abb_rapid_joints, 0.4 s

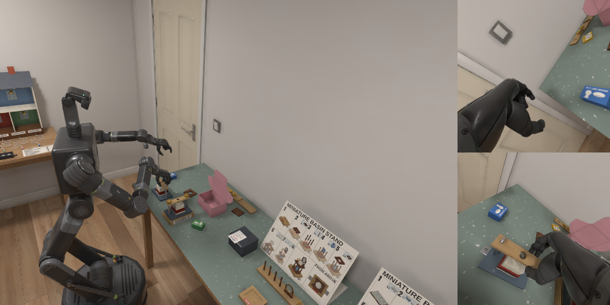R joints 40 2 -65 96 9 -87 54, 422 110 98, 0 3 -100, 96 26 1, 26, tips 15 27 124, 24 68 125, 6 68 125, -10 43 56, -22 42 51. L joints 5 60 -8 106 37 -43 15, 499 422 152, 35 13 -93, -93 17 -32, 32, tips 15 -14 124, 15 -79 125, 6 -43 74, -10 -40 66, -21 -39 59. Torso joints 388. Base. Camera 194 -1417 1167, 35 81 -47, 93 -36 8
T_ROB_R: MoveAbsJ [40.4,1.6,-64.9,96.4,8.6,-87.0,54.2], vmax, fine, tool0;
T_ROB_R: g_MoveTo 25.5;
T_ROB_R: Set_thumb [15.2,27.5,123.8];
T_ROB_R: Set_index [24.0,67.8,125.4];
T_ROB_R: Set_middle [5.7,68.2,124.7];
T_ROB_R: Set_ring [-10.0,43.2,55.6];
T_ROB_R: Set_little [-22.1,42.2,50.7];
T_ROB_L: MoveAbsJ [4.5,59.7,-8.1,106.3,37.3,-42.7,14.7], vmax, fine, tool0;
T_ROB_L: g_MoveTo 31.7;
T_ROB_L: Set_thumb [15.3,-14.2,123.9];
T_ROB_L: Set_index [15.0,-78.8,125.2];
T_ROB_L: Set_middle [6.3,-43.1,73.9];
T_ROB_L: Set_ring [-9.9,-40.1,66.0];
T_ROB_L: Set_little [-21.1,-39.3,59.2];
Set_torso [387.9];
Set_base [0.0,0.0,0.0];

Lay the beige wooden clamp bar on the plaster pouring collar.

T_ROB_R: MoveAbsJ [40.4,1.7,-64.9,96.4,8.6,-87.0,54.2], vmax, fine, tool0;
T_ROB_R: g_MoveTo 33.8;
T_ROB_R: Set_thumb [15.0,22.6,124.0];
T_ROB_R: Set_index [23.9,72.4,125.4];
T_ROB_R: Set_middle [5.8,72.8,124.8];
T_ROB_R: Set_ring [-10.1,43.4,55.5];
T_ROB_R: Set_little [-21.7,42.3,50.8];
T_ROB_L: g_MoveTo 32.2;
T_ROB_L: Set_thumb [15.3,-13.5,124.0];
T_ROB_L: Set_index [15.1,-79.1,125.2];
T_ROB_L: Set_middle [6.3,-43.5,73.6];
T_ROB_L: Set_ring [-10.0,-40.5,65.7];
T_ROB_L: Set_little [-21.6,-39.3,59.1];
Set_base [0.1,-0.1,0.0];
